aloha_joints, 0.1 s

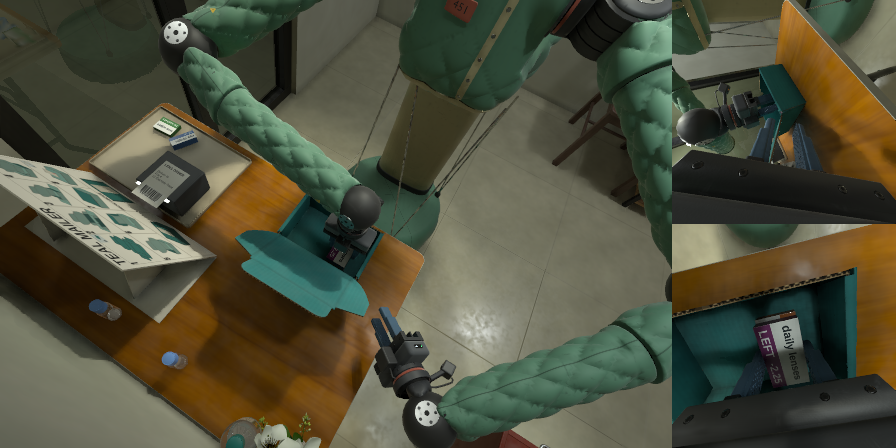R joints 70 31 -92 113 69 -85 82, 626 -3 788, 0 0 -100, -2 100 0, 50. L joints 76 41 -97 80 146 -85 -42, 752 150 860, -63 -64 -43, 57 0 -82, 26. Torso joints 677. Base. Camera 966 65 1565, -44 -14 -89, -51 85 12
[1.327, 0.708, -1.695, 1.390, 2.553, -1.483, -0.729, 0.24, 1.215, 0.549, -1.609, 1.973, 1.197, -1.482, 1.428, 0.46, 0.677, 0.000, 0.000, 0.000]

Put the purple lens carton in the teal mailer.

[1.327, 0.708, -1.695, 1.390, 2.553, -1.483, -0.729, 0.24, 1.217, 0.548, -1.611, 1.977, 1.190, -1.485, 1.434, 0.59, 0.677, 0.000, 0.000, 0.000]
